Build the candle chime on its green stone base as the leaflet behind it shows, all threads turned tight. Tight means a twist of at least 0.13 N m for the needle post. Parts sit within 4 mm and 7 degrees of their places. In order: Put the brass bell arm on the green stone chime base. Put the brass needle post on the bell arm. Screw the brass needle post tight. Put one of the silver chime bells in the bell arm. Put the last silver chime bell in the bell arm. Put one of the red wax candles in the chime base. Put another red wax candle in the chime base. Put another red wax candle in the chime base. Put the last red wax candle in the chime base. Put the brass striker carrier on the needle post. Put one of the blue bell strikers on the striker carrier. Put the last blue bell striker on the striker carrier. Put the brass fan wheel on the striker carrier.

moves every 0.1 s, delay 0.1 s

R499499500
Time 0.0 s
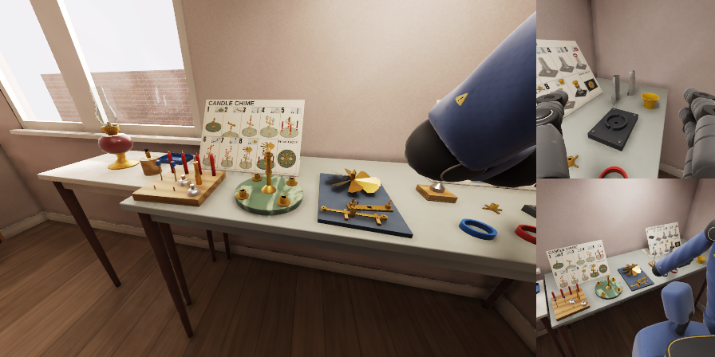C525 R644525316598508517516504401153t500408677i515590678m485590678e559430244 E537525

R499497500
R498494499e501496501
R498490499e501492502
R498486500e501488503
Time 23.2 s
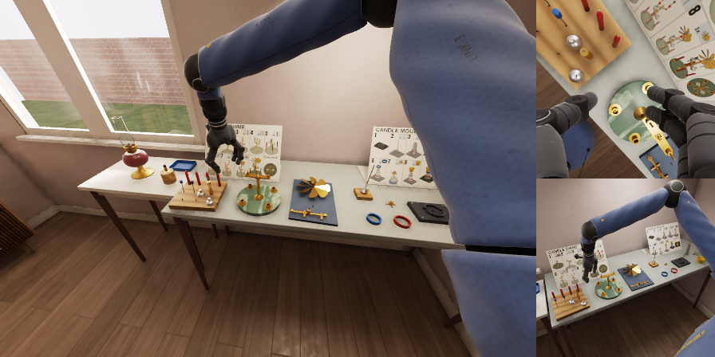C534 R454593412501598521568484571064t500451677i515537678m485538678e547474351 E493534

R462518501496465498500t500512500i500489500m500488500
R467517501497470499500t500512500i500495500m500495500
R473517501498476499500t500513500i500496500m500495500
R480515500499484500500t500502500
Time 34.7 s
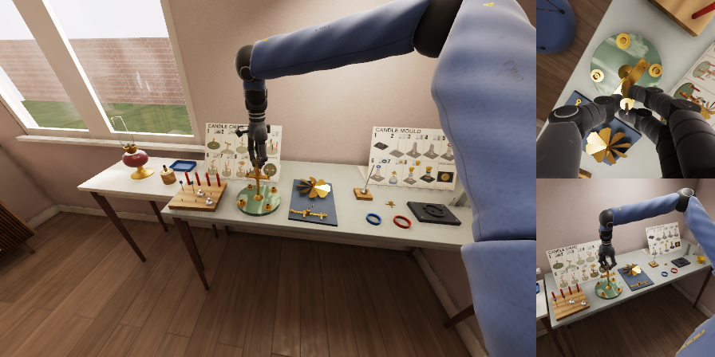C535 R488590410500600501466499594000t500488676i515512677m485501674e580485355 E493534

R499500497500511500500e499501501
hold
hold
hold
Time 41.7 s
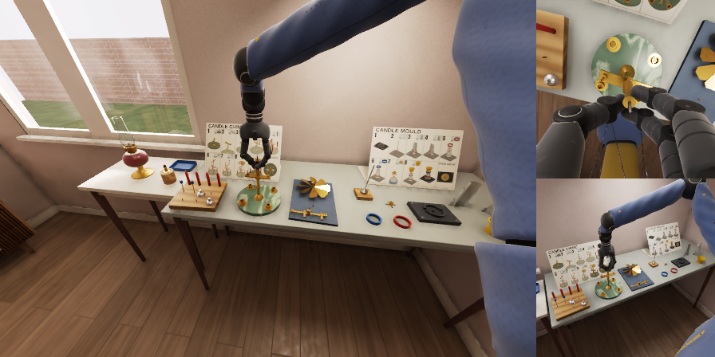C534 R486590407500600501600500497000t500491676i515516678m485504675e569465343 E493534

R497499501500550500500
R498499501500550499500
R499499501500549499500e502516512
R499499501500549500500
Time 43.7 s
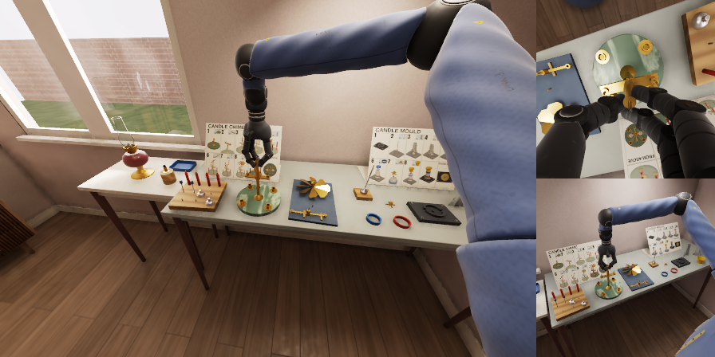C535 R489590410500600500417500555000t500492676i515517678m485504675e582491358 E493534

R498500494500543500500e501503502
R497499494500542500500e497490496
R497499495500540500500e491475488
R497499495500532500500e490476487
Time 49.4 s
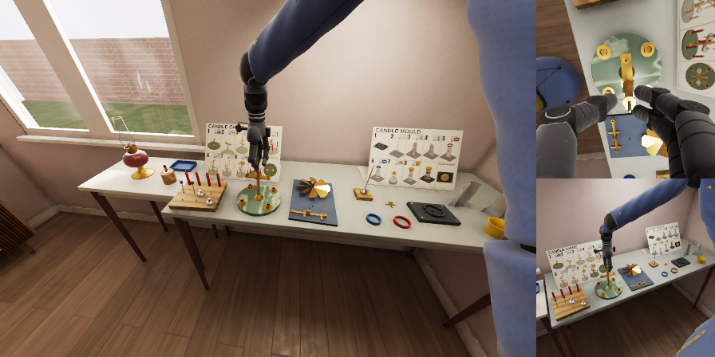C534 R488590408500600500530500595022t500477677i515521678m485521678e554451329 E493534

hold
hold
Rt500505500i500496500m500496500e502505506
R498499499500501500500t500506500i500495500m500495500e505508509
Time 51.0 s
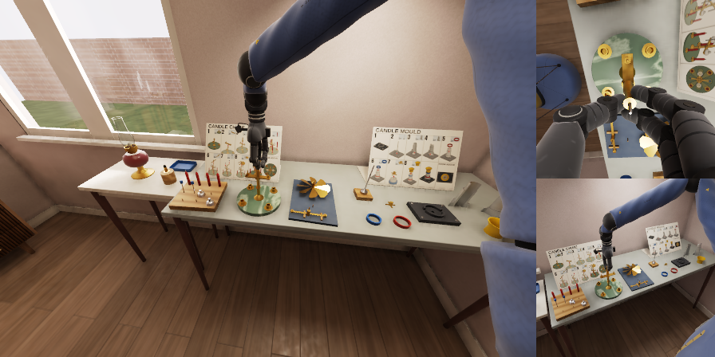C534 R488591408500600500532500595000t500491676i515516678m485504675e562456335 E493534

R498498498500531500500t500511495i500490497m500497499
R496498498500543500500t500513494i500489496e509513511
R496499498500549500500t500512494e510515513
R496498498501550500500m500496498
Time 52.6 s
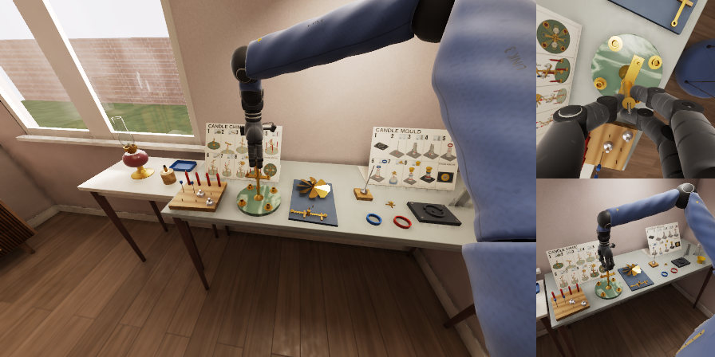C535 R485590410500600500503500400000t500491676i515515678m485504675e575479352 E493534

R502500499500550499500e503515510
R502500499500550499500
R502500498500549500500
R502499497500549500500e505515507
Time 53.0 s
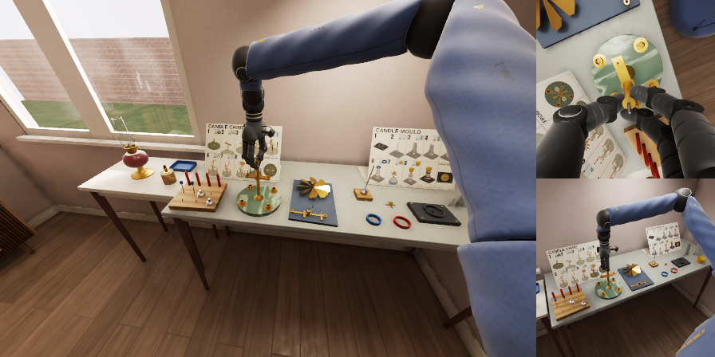C535 R486591411500600501434501425000t500491676i515515678m485504675e578485356 E493534

R502500497500549500500
R501500496500548500500e504513506
R501500495500546499500e503512506
R501500495500544499500e501508504
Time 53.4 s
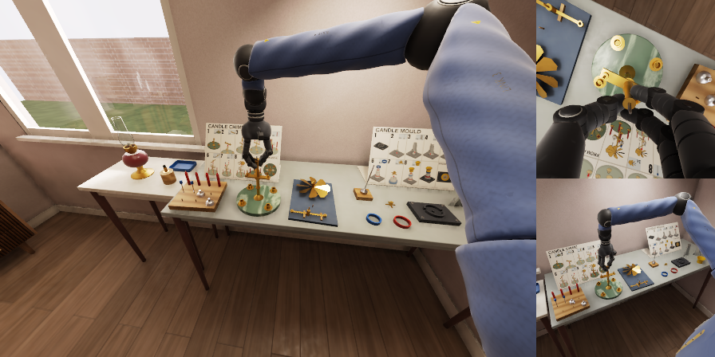C535 R487590411500600501401500490000t500491676i515516678m485504675e581490358 E493534

R500500495500543500500e500498499
R500499495500543500500e501499499
R499499494500543500500e502507503
R499500495500543500500e503505502
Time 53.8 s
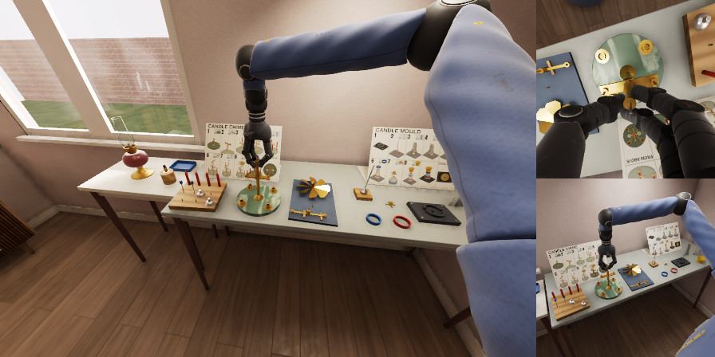C535 R488590410500600501415500553000t500492676i515516678m485504675e582491358 E493534

R499500495500543500500e500503502
R498499495500543500500e497492497
R498499495500541500500e492477489
R497499496500534500500e489474487
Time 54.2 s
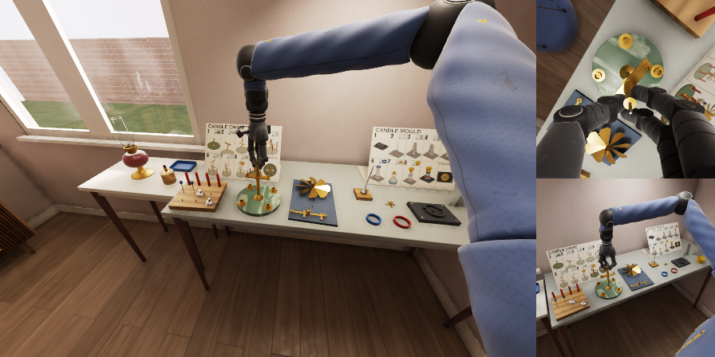C535 R488591409500600500465500594000t500492676i515516678m485504675e582490357 E493534

R498499497500525500500e494487493
R498499498500514500500
R499499499500505500500
hold
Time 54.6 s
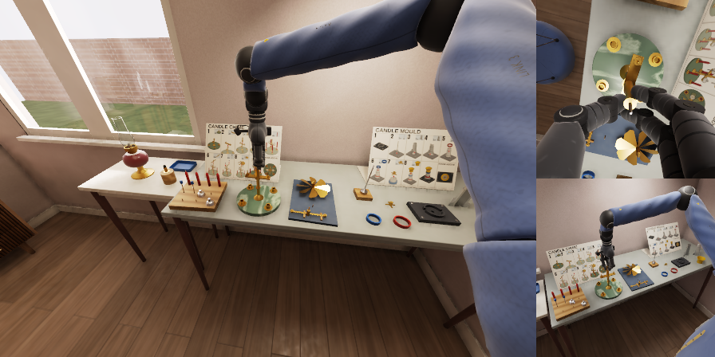C534 R488591408500600500497500600000t500492676i515516678m485504675e580483354 E493534

hold
Rt500507496i500492497m500498499
R498499499500499500500t500502500i500498500m500499500
R498499499500498500500t500499500i500501500m500501500
R499499499500497500500t500498500i500503500m500503500
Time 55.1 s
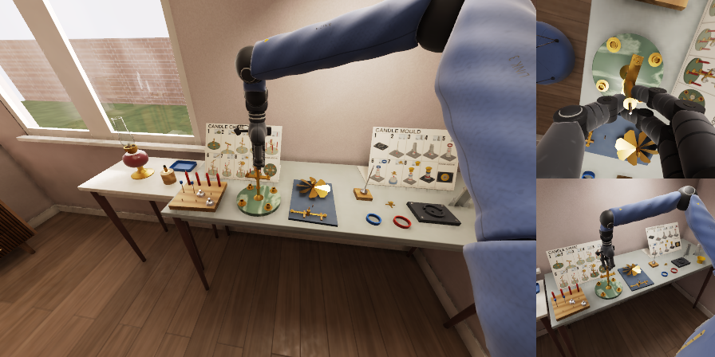C534 R488591408500600500496500600000t500491676i515517678m485504675e580483354 E493534

R499499499500489500500t500497500i500504500m500504500
R499499500500478500500t500493500i500505500m500507501
R499499501500466500500t500487500i500508500m500512502e494492496
R499498502500456500500t500490500i500504500m500512502
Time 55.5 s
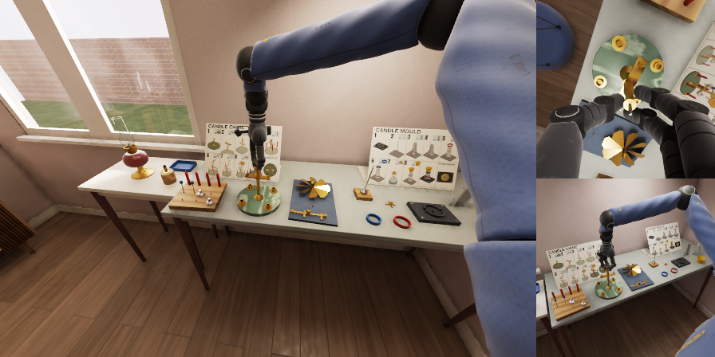C535 R488591409500600500472500596007t500486677i515521678m485509676e580482353 E493534

R499497502500452500500i500499500m500509502e491488494
R498498502500451500500i500496500m500505501
R498499501500450500500e489488494
R497499501500450500500
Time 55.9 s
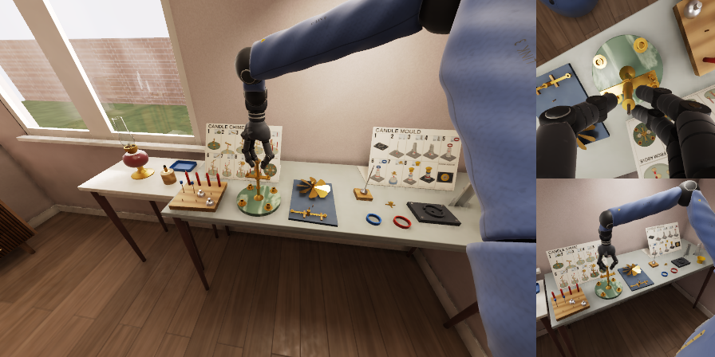C534 R488591410500600500415500553021t500478677i515522678m485520678e576476350 E493534

R496497501500451500500m500501500e488487492
R496498500500451500500e487487492
R496498500500450500500e487487491
R496499499500450500500e487487491
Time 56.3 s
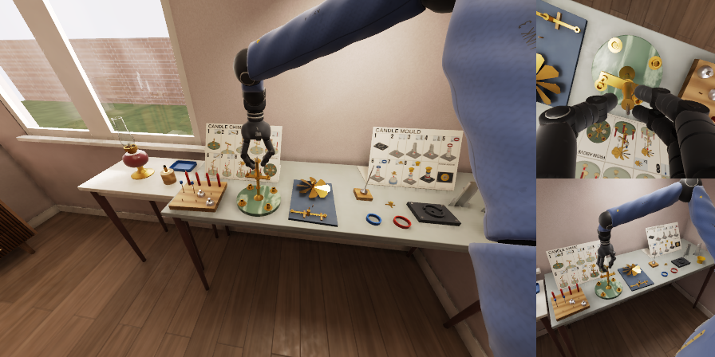C534 R487591411500600500402500480021t500477677i515521678m485521678e570470346 E493534

R496498499500449500500e486487490
R496498498500448500500e485487490
R496498497500448500500e485487489
R497498497500449500500e485487489
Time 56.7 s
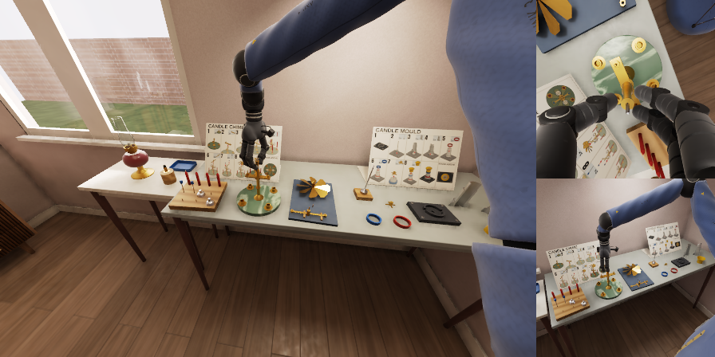C534 R485591410501600500445500417021t500477677i515521678m485521678e564463341 E493534

R497498497500449501500
R497499496500448501500e484487489
R499498496500448500500
R499498495500450500500
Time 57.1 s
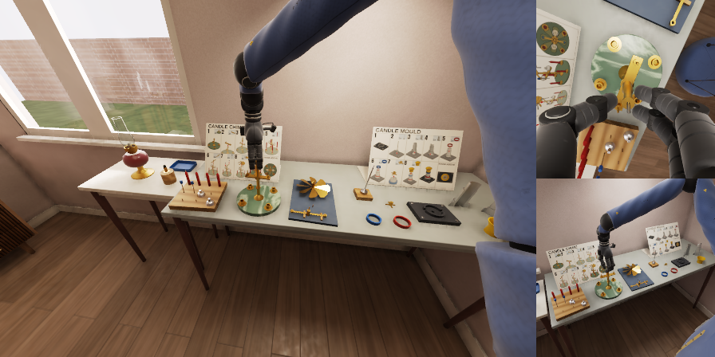C534 R485591409500600500520500402021t500477677i515521678m485521678e557456335 E493534

R500498496500452500500
R501499496500453500500e492496495
R501498496500453500500e500500499
R501499497500453500500e503502502
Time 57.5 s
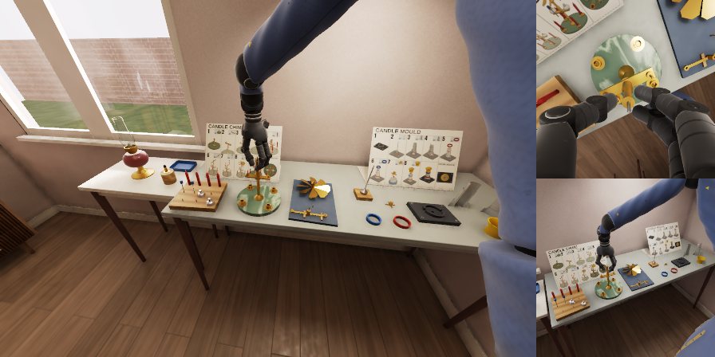C534 R485591408500600500581500441021t500477677i515521678m485521678e552451330 E493534

R502498497500453500500e502502502
R502498497500453500500e502502502
R502498498500453500500e502502503
R502499498500453500500e502503504
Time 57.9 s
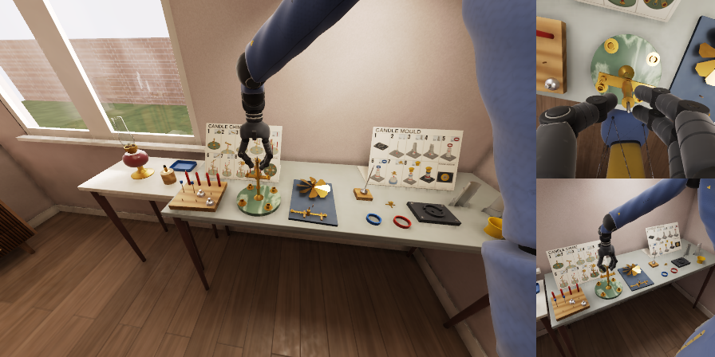C534 R486590407500600500600500509021t500477677i515521678m485521678e553451330 E493534

R502499498499453500500e502503504
R502499499499453499500e502504504
R502499500500455499500e502504504
R501499500500457500500e501503503
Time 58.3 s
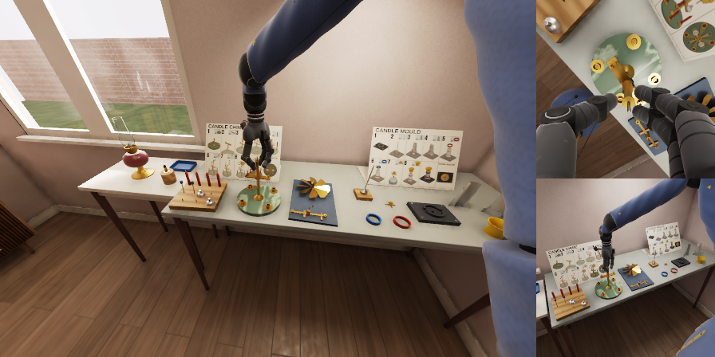C534 R487590407500600500569500572021t500477677i515521678m485521678e554451330 E493534

R501498500500464500500e501502503
R501498500500473500500e500503504
R500499500500483500500
hold
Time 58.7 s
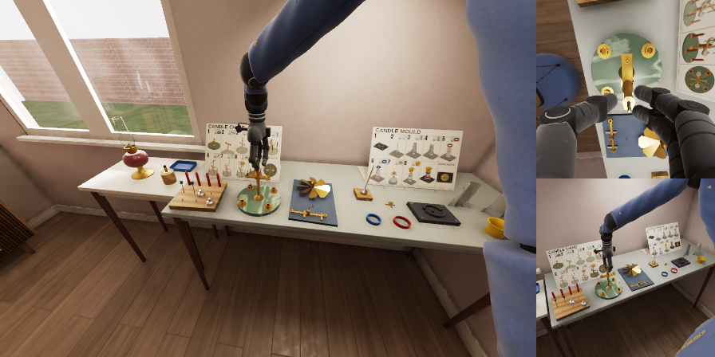C534 R488591408500600500527500596021t500477677i515521678m485521678e555451330 E493534

hold
hold
R499499498t500505500i500495500m500496500e504506507
R499499498500501500500e507509509
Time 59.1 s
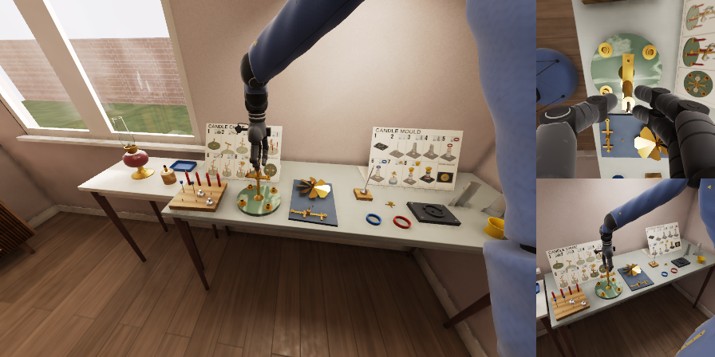C534 R488591408500600500524500597021t500477677i515521678m485521678e555451330 E493534

R499500499500502500500t500505500i500495500m500496500e507509509
R499499499t500505500i500494500m500496500e507508509
R499498498500501500500t500505500i500500499m500496500e507508509
R499499498500501500500t500505500i500500499m500496500e506509509
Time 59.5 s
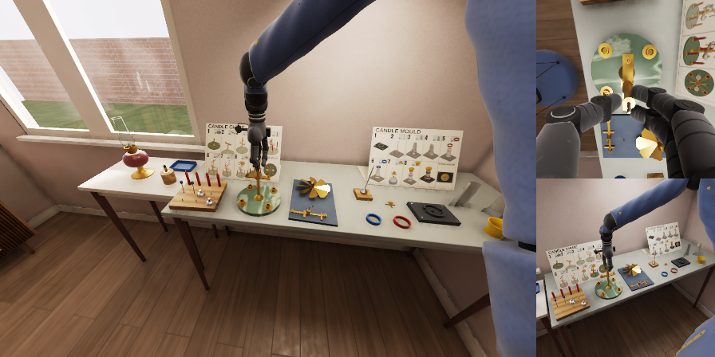C534 R488591408500600500526500597010t500484677i515516679m485516678e558453332 E493534

R499499498500502499500t500505500m500496500e506509509
Rt500505500m500496500e506509509
R499498499500501500500t500504500m500496500
R499499499500501500500t500500499m500495500
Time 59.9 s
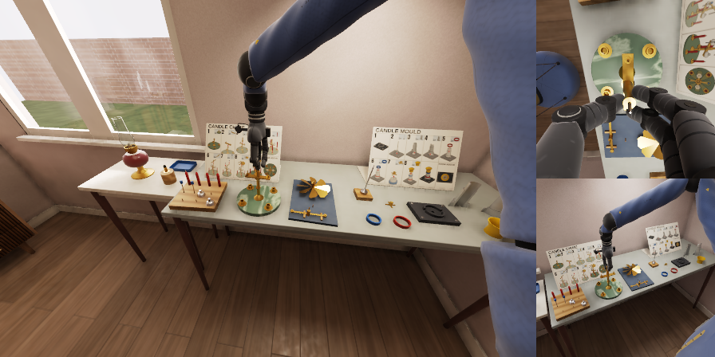C534 R488591408500600500528500596003t500489677i515518678m485511678e562456335 E493534

R499499499500501500500t500502499m500501500
R499499499500503500500t500507497i500495498m500498498
R499499498500509500500t500512495i500492497m500495497
R498499498500518500500t500510496e499502503
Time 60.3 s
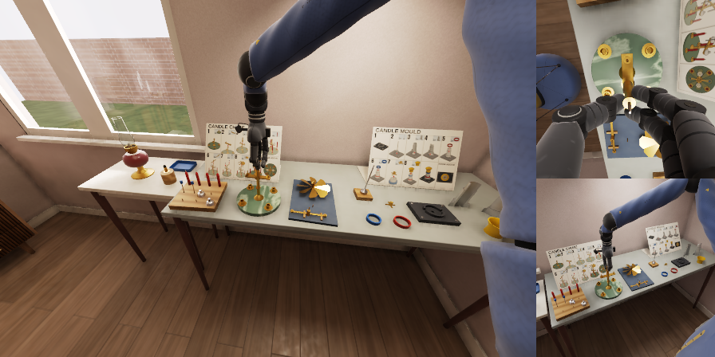C534 R488591408500600500532500595000t500490676i515517678m485509677e562457336 E493534

R497499498500531500500t500510495i500492497m500495498
R496498498501543500500t500511495i500491497m500496499
R497499498501549500500t500512494i500489496m500495498
R497499499500549500500m500496498e508516513
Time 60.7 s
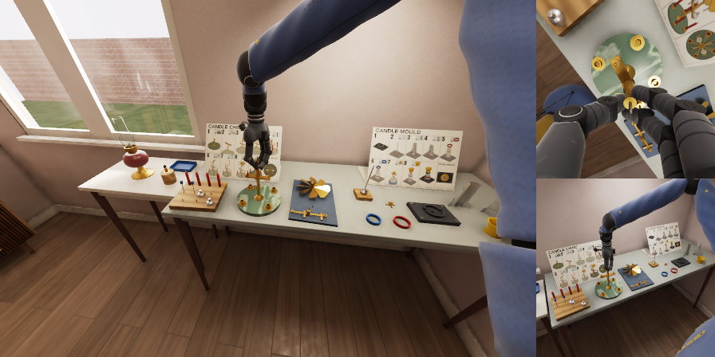C534 R487591407500600500575500566000t500492676i515517678m485505676e565459338 E493534

R496498499500550500500
R496498499500550499500i500490497
R497499500500549500500
R497499500500549500500e506516513
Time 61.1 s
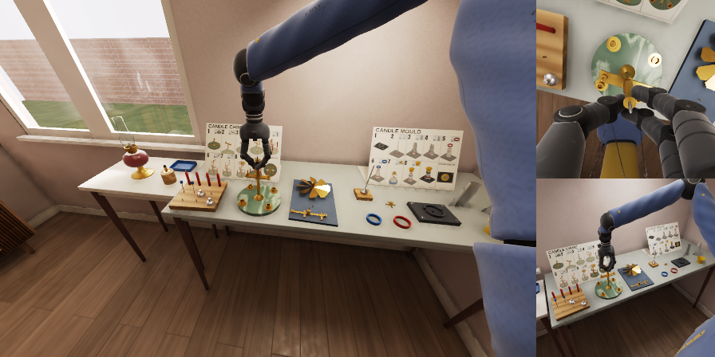C534 R486591407500600500600500497000t500492676i515516678m485504675e569466343 E493534

R498499500500550499500
R498499500500550499500
R499499500500549500500
R500499500500549500500e505517511
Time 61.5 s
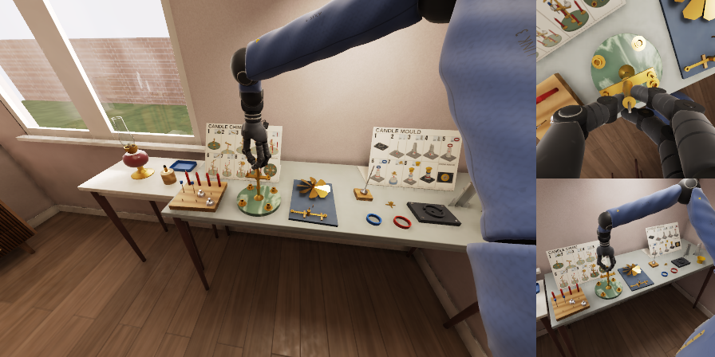C535 R485591408500600500571500429000t500491676i515516678m485504675e572473348 E493534

R500499500500550499500
R500499500500550499500
R501500500500549499500e504517511
R501500500500549499500
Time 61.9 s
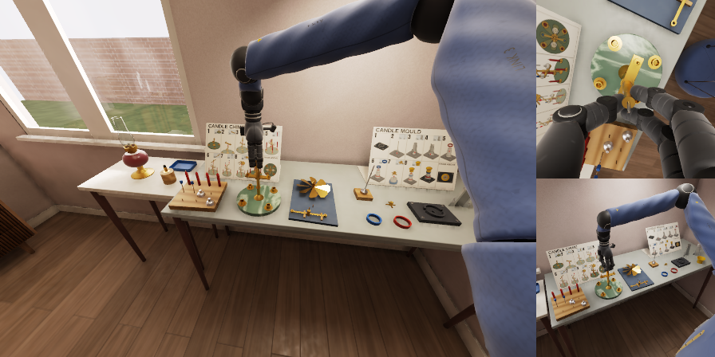C535 R485590410500600500503500400000t500491676i515515678m485504675e575479352 E493534

R502499499500550499500e504515509
R502500498500550500500
R502500497500549500500e506515508
R503500497500549499500
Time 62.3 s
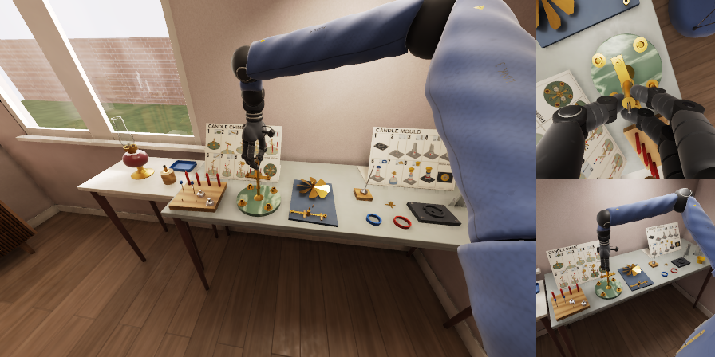C535 R486591411500600500434500425000t500491676i515515678m485504675e578486356 E493534

R502500497500549499500
R502500496500549499500e504515507
R502500496500547500500e504512505
R501500495500544500500e503507503
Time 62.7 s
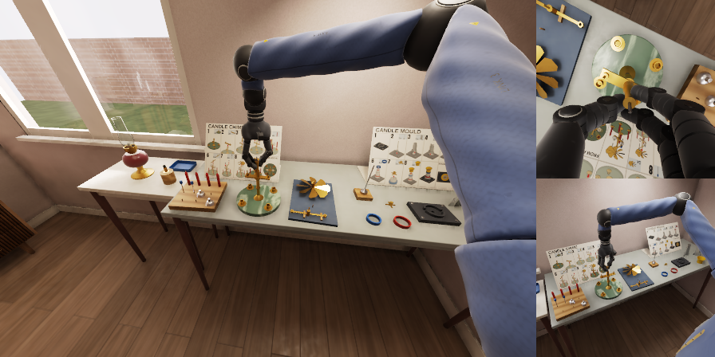C535 R487591411500600500401500490000t500491676i515516678m485504675e580491358 E493534

R501500495500543499500e499497499
R500500494500543499500e499499500
R499500494500543500500e503507503
R499500494500543500500e502505502
